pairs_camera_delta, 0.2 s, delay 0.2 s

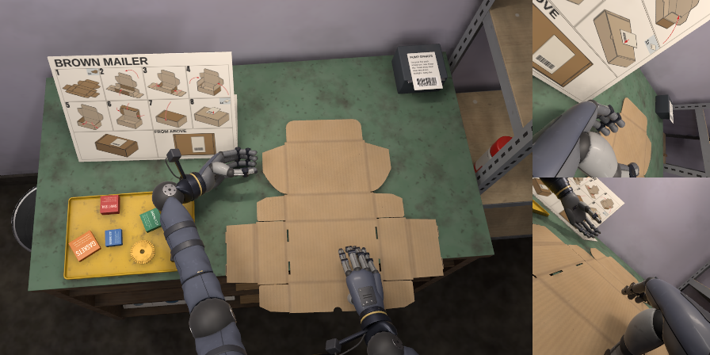R 196 234 1230, -6 -10 99, -19 -98 -11, 96, tips 15 -13 122, 21 106 124, 4 106 125, -13 107 122, -28 104 102. L -36 -37 1269, 100 -6 -1, 2 56 -83, 56, tips 15 -11 124, 21 -83 125, 4 -82 125, -12 -84 122, -27 -82 111. Base. Camera 1266, 0 -36 -93

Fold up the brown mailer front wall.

R: position x=+0 y=+6 z=+17 rotation rx=+1.0 ry=+1.6 rz=-0.1 thumb thumb_x=+0 thumb_y=+0 thumb_z=+0 index index_x=+0 index_y=+0 index_z=+0 middle middle_x=+0 middle_y=+0 middle_z=+0 ring ring_x=+0 ring_y=+0 ring_z=+0 little little_x=+0 little_y=+0 little_z=+0 | L: position x=+0 y=+0 z=+1 rotation rx=+0.0 ry=-0.4 rz=+0.1 grip=+1 thumb thumb_x=+0 thumb_y=+0 thumb_z=+0 index index_x=+0 index_y=-1 index_z=+0 middle middle_x=+0 middle_y=+0 middle_z=+0 ring ring_x=+0 ring_y=+0 ring_z=+0 little little_x=-1 little_y=-4 little_z=-2 | base forward=+0 left=+0 turn_left=+0.0
